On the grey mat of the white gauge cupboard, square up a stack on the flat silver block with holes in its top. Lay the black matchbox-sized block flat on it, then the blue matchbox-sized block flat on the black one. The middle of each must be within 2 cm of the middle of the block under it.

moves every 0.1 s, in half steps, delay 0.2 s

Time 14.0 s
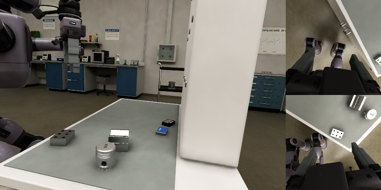C510 R442503393500600500553500415094e403446332 L411516471500600500554500416094e376476532

hold
R500506500 L500506500
R500518500e500518500 L500518500e500518500
R500536500e500536500 L500536500e500536500
R500548500e500546500 L500548500e500546500
R500554500e502548499 L500554500e500548500
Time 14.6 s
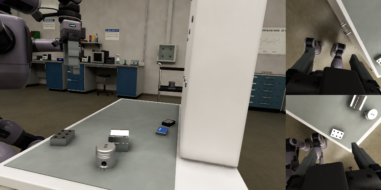C510 R442507393500600500553500415094e403450332 L411521471500600500554500416094e376480532

R500550500e502546499 L500550500e500548500
R500542500e500542500 L500542500e500544500
R500532500e498538501 L500532500e500538500
R500520500e496530502 L500520500e499526498
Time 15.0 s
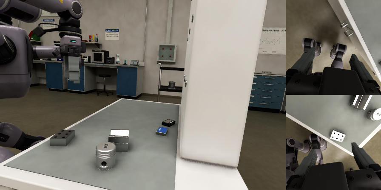C510 R442518393501600500553500415094e403460331 L411531471500600500554500416094e376490532

hold
hold
hold
hold
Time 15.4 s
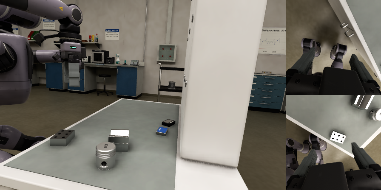C510 R442520393501600500553500415094e403464332 L411534471500600500554500416094e376493532

hold
hold
R510500502504500500500
R525498505512500496500
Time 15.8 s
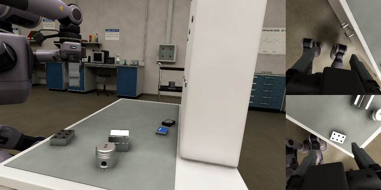C510 R442520393501600500553500415094e403464332 L411534471500600500554500416094e376493532

R541498506520500494500
R556498509525502492500e516546483
R573500510529502492500e523556484
R588502509533500490500e528566485
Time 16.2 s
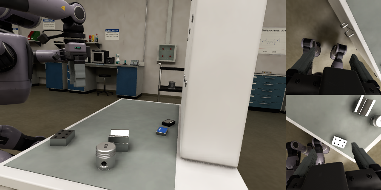C510 R450520394504599513552509415094e405470329 L411534471500600500554500416094e376493532

R600506507536500486500e533574490
R610514509536500483500e539578498
R616524512535500484500e547580508
R620534519530500484500e555582519
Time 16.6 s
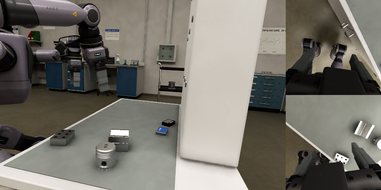C510 R471521396512592538554526420094e412486327 L411534471500600500554500416094e376493532

R622544527525498483500e559580532
R618552538519494481500e563572544 Le499498498
R612558548512492480500e564556555
R603554560506492477500e564544564
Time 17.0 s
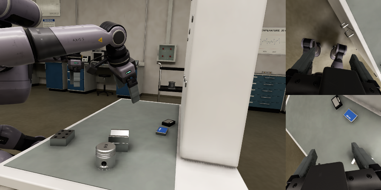C510 R496531401521581555559535427094e425503334 L411534471500600500554500416094e376493532

R593552567500490478500e558536569
R583546570495488478500e556526575
R575536572491488478500e551514577
R564526568488488477500e541504571
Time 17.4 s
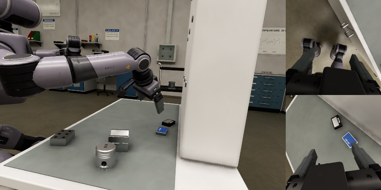C510 R516543415528576558570526433094e438511350 L411534471500600500554500416094e376493532

R552516561488488477500e535498563
R542510551487490480500e526498554
R534504541489492483500e518492545
R524500530491494487500
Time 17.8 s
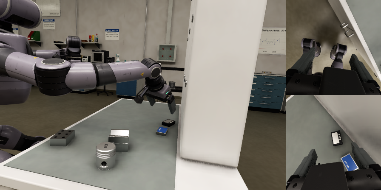C510 R528547429535577554578508439094e446511364 L411534471500600500554500416094e376493532

R515498517495496491500
R506500508
hold
hold
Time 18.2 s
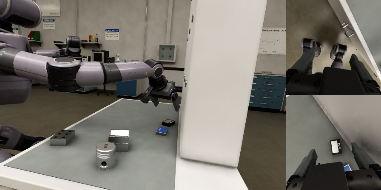C510 R531547433538576552581500441094e448510369 L411534471500600500554500416094e376493532

R505522502498502501470
R512546505498504501500
R517562516
R519562519
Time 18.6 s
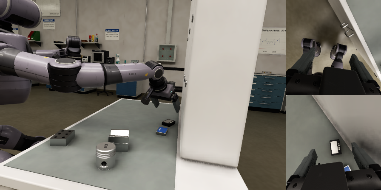C510 R532552434538577551580500440094e448512371 L411534471500600500554500416094e376493532

R517554520500502500500
R515544517
R512530514
R507520510
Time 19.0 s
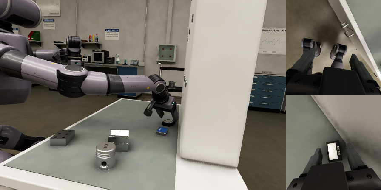C510 R536563438538577551580500439064e449517380 L411534471500600500554500416094e376493532

hold
R501502502
hold
R500500500500500500460
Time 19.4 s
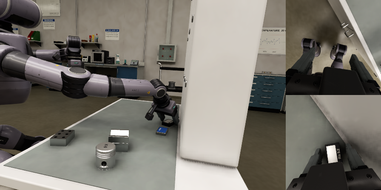C510 R537566439539577551579500439064e449517383 L411534471500600500554500416094e376493532

R500500500500500500460
R500500500500500500460
hold
hold
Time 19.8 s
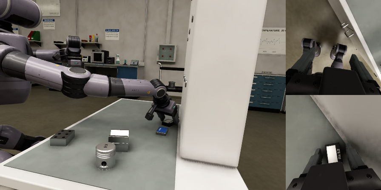C510 R537566439539577551579500439064e449518383 L411534471500600500554500416094e376493532

R499500498500500500461
hold
R500500500
hold
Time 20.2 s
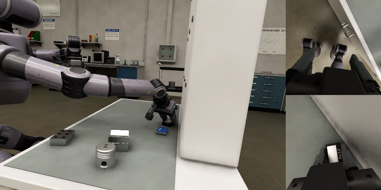C510 R537566439539577551579500439039e449518383 L411534471500600500554500416094e376493532

hold
R497484499
R490468494499498498500
R470450482501494497500
R448444468502488499500e484478412
R426450457500484500500
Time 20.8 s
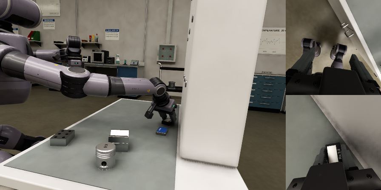C510 R535562438539577551580499440039e449516376 L412534471500600500554500416094e376493532

R414462452500482500500
R408472448501480502500
R408478448501480502500
R405482447500480500500
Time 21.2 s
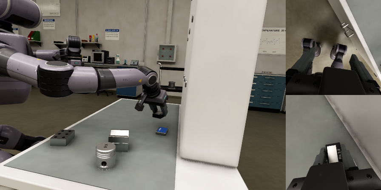C510 R522553430534577554585499448039e444513360 L412534471500600500554500416094e376493532

R405486447500480500500
R407486446501480502500
R407490446501482502500
R407490446502482499500
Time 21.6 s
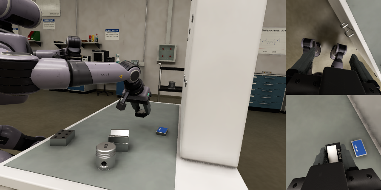C510 R500549417525577559593499462039e429506338 L412534471500600500554500416094e376493532

R407492446502480499500
R407494446500480500500e423452456
R405496446500482500500
R407494446500482500500
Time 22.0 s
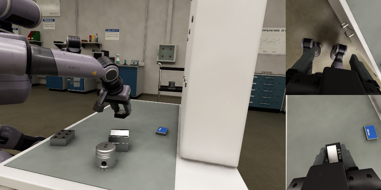C510 R480548406516576562597499475039e413495326 L412534471500600500554500416094e376493532

R407496446501480502500
R407498446501480502500
R407500446502482499500
R414500450500482500500
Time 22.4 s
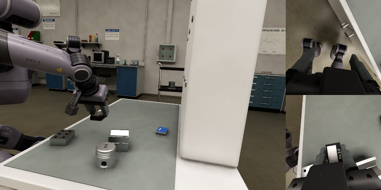C510 R460547394508577564599500488039e395486320 L412534471500600500554500416094e376493532

R425500455500484500500
R443502464500488500500
R460502475500492500500
R480500488500494500500
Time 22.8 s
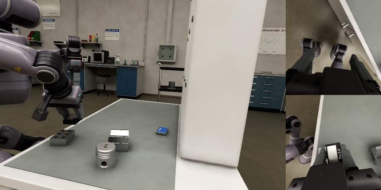C510 R443548384500576564600500500039e379483319 L411534471500600500554500416094e376493532

R493498495
R499498498
hold
R501500502
